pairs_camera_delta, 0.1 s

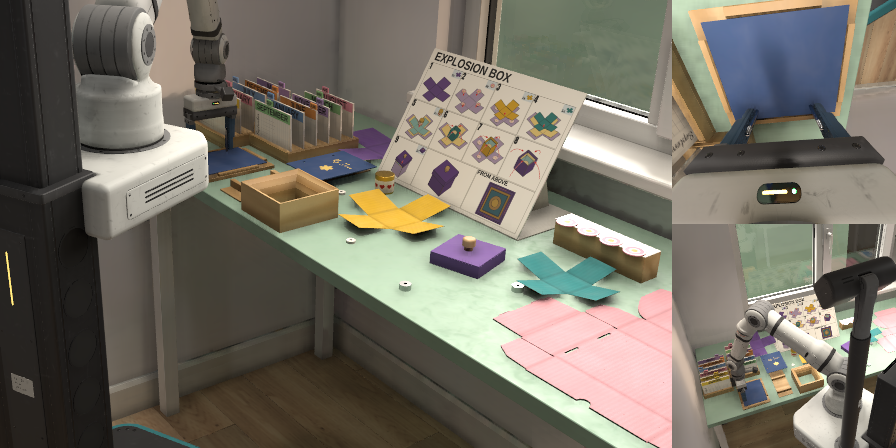R -282 -174 2163, -4 92 38, -80 20 -56, 84. Base. Camera 713, 3 -92 -40

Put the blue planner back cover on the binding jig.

position x=+0 y=+5 z=+2 rotation rx=+0.1 ry=+0.1 rz=+0.0 grip=-10 | base forward=+0 left=+0 turn_left=+0.0
